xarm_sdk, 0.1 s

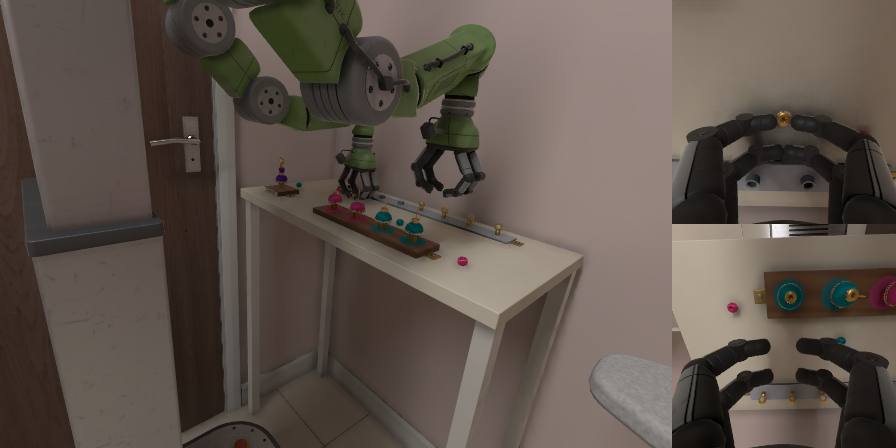R 445 -160 104, 0 0 -100, 1 100 0, 24, tips 19 -20 130, 18 20 131, -18 20 131, -18 -20 130. L 545 173 1, 0 0 -100, 1 100 0, 13, tips 18 14 130, 18 -15 130, -18 -7 130, -18 7 130. Base. Camera -159 -523 257, 63 70 -32, 76 -65 7
right.set_servo_cartesian([445.4, -159.6, 104.0, 179.9, -0.1, 179.5])
right.set_gripper_position(165)
right.move_thumb(18.6, -20.4, 130.4)
right.move_index(18.4, 20.0, 130.7)
right.move_middle(-18.4, 20.0, 130.5)
right.move_ring(-18.4, -19.6, 130.4)
left.set_servo_cartesian([544.6, 173.1, 0.7, -179.9, -0.1, 179.7])
left.set_gripper_position(86)
left.move_thumb(18.5, 13.8, 130.2)
left.move_index(18.4, -14.9, 130.1)
left.move_middle(-18.4, -7.4, 130.4)
left.move_ring(-18.4, 7.4, 130.4)
base.move(0.0, 0.0, 0.0)

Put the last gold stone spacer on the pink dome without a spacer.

right.set_servo_cartesian([445.1, -159.7, 104.2, 179.9, -0.1, 179.5])
right.set_gripper_position(164)
right.move_index(18.4, 20.1, 130.6)
right.move_middle(-18.4, 19.7, 130.4)
right.move_ring(-18.4, -19.7, 130.4)
left.set_servo_cartesian([535.7, 163.2, 21.8, -180.0, -0.1, 179.6])
left.set_gripper_position(75)
left.move_thumb(18.5, 12.8, 130.1)
left.move_index(18.4, -14.8, 130.3)
left.move_middle(-18.4, -6.2, 130.2)
left.move_ring(-18.4, 7.2, 130.3)
